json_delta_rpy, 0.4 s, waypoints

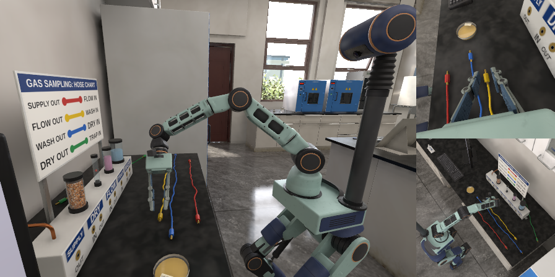R 620 -16 53, 6 64 -77, 100 -9 1, 32. Base. Camera 619 618 456, -26 -93 -25, -96 26 2

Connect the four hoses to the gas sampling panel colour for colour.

{"arm": {"position": {"x": -4.8, "y": -6.1, "z": -16.5}, "rotation": {"roll": -0.2, "pitch": 0.6, "yaw": -1.4}}}
